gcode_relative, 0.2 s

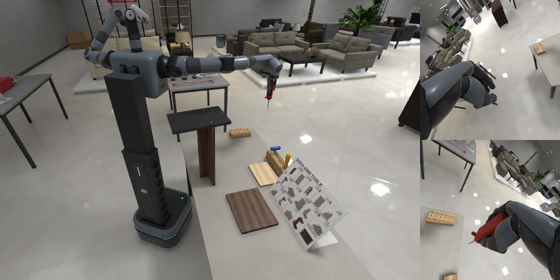R 501 -726 1238, 0 -1 -100, 100 10 0, 35, tips 17 22 123, 26 73 125, 6 74 125, -14 65 121. L 492 337 1519, -1 0 -100, -82 58 1, 10, tips 17 -33 124, 25 -60 124, 6 -60 124, -14 -61 121. Base. Camera -1024 -849 1799, 78 30 -56, 35 -94 -1

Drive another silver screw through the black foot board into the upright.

T1 G91 G1 X14.2 Y27.9 Z-32.6 A0.3 B0.5 C-1.3 S20.3
